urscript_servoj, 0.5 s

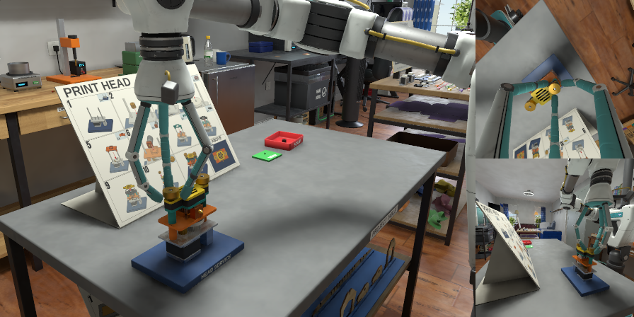R joints 108 -13 -84 65 -81 98 -129, 440 268 143, 0 -1 -100, 88 48 0, 31, tips 0 -22 199, 19 11 199, -19 11 199. Torso joints 277. Base. Camera -46 624 415, 65 -68 -34, -72 -69 0
servoj([1.8767, -0.2303, -1.4673, 1.1423, -1.4124, 1.7092, -2.2477])
rq_move(210)
set_thumb([0.000, -0.022, 0.199])
set_index([0.019, 0.011, 0.199])
set_middle([-0.019, 0.011, 0.199])
set_torso([0.277])
set_base([0.000, 0.000, 0.0000])

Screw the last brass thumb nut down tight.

servoj([1.8719, -0.2312, -1.4594, 1.1423, -1.4217, 1.7146, -2.4811])
rq_move(213)
set_thumb([0.000, -0.020, 0.199])
set_index([0.017, 0.010, 0.199])
set_middle([-0.018, 0.010, 0.199])
set_base([0.000, 0.000, -0.0001])
